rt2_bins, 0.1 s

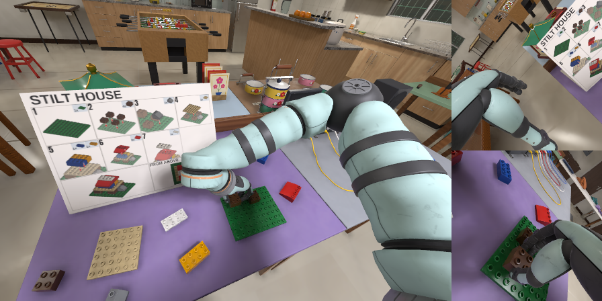R 431 -180 823, 0 0 -100, -1 -100 0, 26, tips 12 19 104, 18 58 105, 3 59 105. L 396 337 1154, 0 0 -100, -100 0 0, 81, tips 13 10 103, 18 -89 104, 3 -90 105. Base. Head -21 29. Camera 224 -32 1244, 65 -31 -69, -34 -93 10

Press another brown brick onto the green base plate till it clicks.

0 128 128 128 128 128 128 219 128 128 128 128 128 128 128 128 128 128 128 128 128 128 128 0 128 128 128 128 128 128 128 128 128 128 128 128 128 128
